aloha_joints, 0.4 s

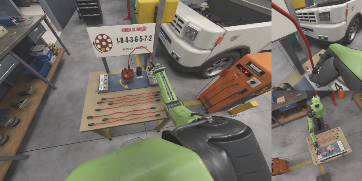R joints 25 20 76 -53 82, 685 -354 115, 61 30 -74, 39 -92 -5, 6, tips 21 32 124, 15 62 125, 7 45 62, -10 43 56. Torso joints 775. Base. Head -18 56. Camera 118 -23 698, 53 -17 -83, -31 -95 0
[0.443, 0.349, 1.323, -0.925, 1.435, 0.06, 0.021, 0.032, 0.124, 0.015, 0.062, 0.125, 0.007, 0.045, 0.062, -0.010, 0.043, 0.056, 0.775, 0.000, 0.000, 0.000, -0.315, 0.977]

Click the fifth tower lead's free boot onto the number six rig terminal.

[0.447, 0.350, 1.341, -0.950, 1.439, 0.08, 0.018, 0.030, 0.124, 0.015, 0.062, 0.125, 0.007, 0.044, 0.065, -0.010, 0.042, 0.059, 0.775, 0.000, 0.000, 0.000, -0.315, 0.977]
